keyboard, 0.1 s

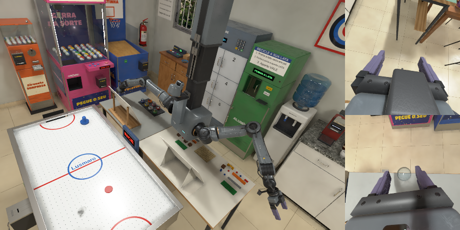R -486 1257 2014, -47 80 38, 63 0 78, 67. L 814 1111 611, 48 71 -52, -74 0 -68, 94. Base. Camera 1322, 8 60 80, 99 -13 0

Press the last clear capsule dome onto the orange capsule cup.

R> a4 f10 w2
